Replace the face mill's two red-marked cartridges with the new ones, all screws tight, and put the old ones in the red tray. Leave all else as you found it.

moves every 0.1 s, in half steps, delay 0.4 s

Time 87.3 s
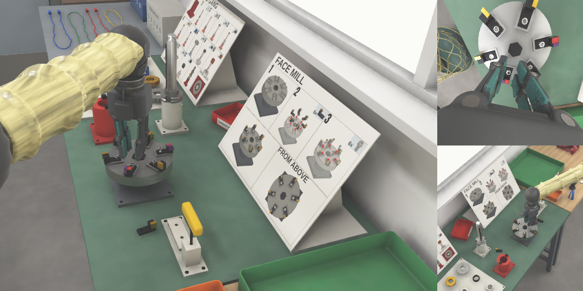C532 R460642464500600500599500484022e435571347

R500526500e508518497
R500520500
R500512500
R500506500500500500478
hold
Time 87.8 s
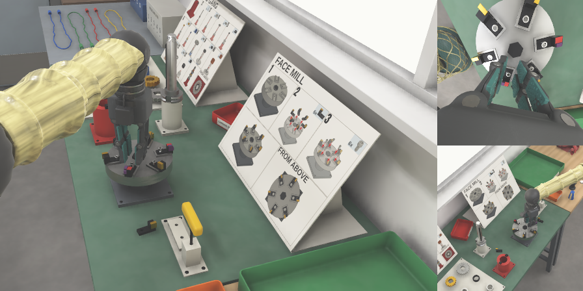C532 R460646464500600500599500484022e436573347

hold
hold
hold
hold
R500494500
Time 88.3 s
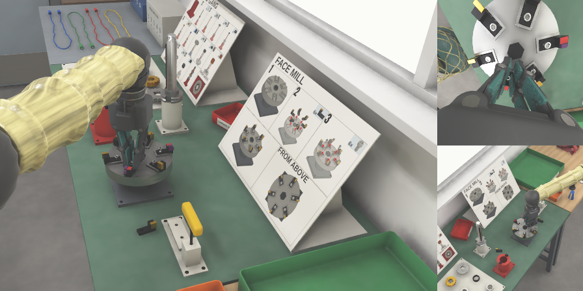C532 R460648464500600500599500484008e436574347

R500488500
R500482500
R502476498500502500500
R516462486500514500500
R536456469500532500500
R565474444500558500500
R586504427500578500500
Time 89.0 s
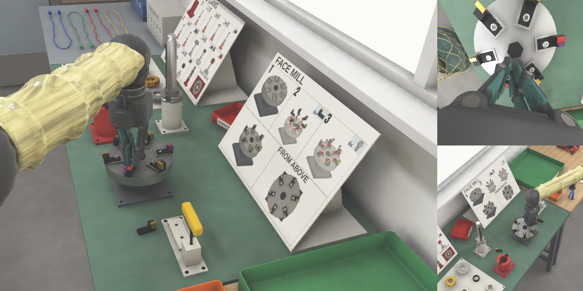C532 R460645463500600500599500484008e436573347

R590538422500580500500
R583564429500572500500
R563582446500556498500
R543590463500540498500
R523578480500522498500
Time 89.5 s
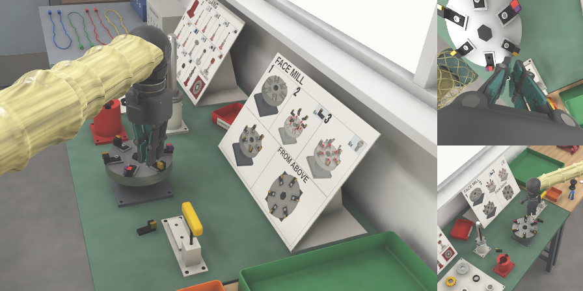C532 R478642448499600500574501433008e434571337

R507556493500508498500
R500528500
hold
R498500500
hold
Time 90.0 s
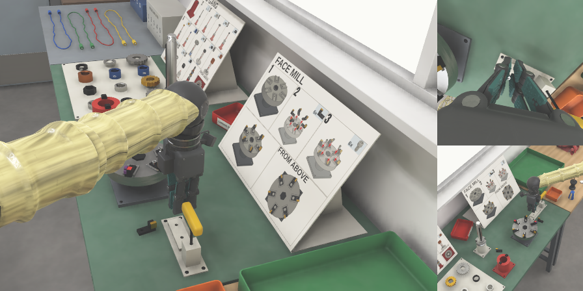C532 R489662438499600500549500413008e436579334

hold
hold
hold
R498500502
hold
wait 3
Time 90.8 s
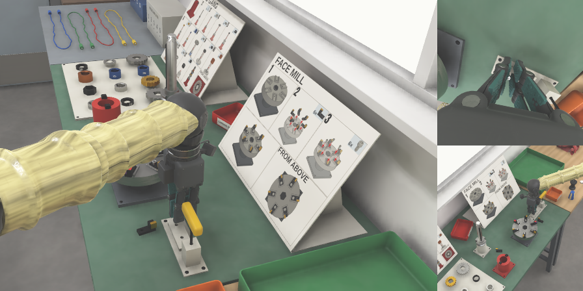C532 R489664438500600500549500413008e436579334

R500504500
R500508500
R498510500
R498510502
R500510502
R500510500
R498508500
